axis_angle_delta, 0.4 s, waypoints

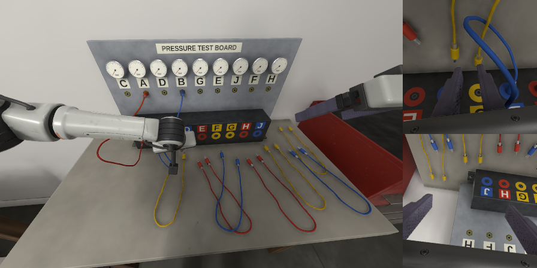R 441 -369 274, 64 0 -77, 0 100 0, 128. L 535 70 60, 54 9 -84, -16 99 0, 26. Base. Head -4 42. Camera 153 -6 486, 74 -5 -67, -7 -100 0

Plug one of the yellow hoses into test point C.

right position: 0.0 0.0 0.0
left position: 1.0 2.1 -1.9; rotation: -0.02 0.32 -0.95 9.2
base: 0.0 0.0 0.0
head: -0.1 0.0
